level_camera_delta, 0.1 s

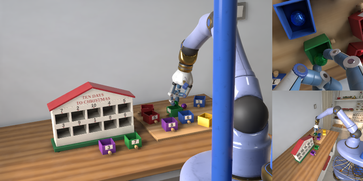R 149 609 1636, -20 97 11, -85 -23 48, 30, tips 0 28 102, 18 10 150, -18 9 149. Base. Camera 683, -2 32 95, 100 5 0

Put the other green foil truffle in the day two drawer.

R501504499500500500497i498500500m503499499 B500500500
